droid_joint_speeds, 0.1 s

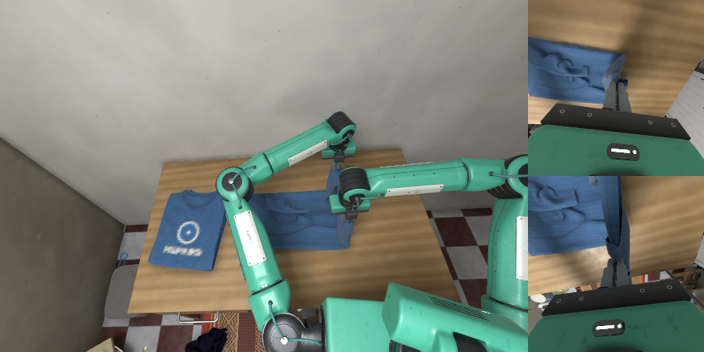R joints 117 8 -94 105 -65 88 88, 420 67 247, 0 -8 -100, 11 -99 8, 4. L joints 105 27 -90 86 -76 93 66, 628 87 245, 1 -8 -100, 10 -99 8, 3. Torso joints 547. Base. Camera 57 242 1049, 53 11 -84, 9 -99 -8

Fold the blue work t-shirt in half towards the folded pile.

[0.00, -0.02, 0.00, -0.04, 0.00, 0.01, -0.01, 0.98, 0.00, 0.02, 0.00, 0.01, 0.00, 0.00, -0.01, 0.99, 0.000, 0.000, 0.000, 0.00]
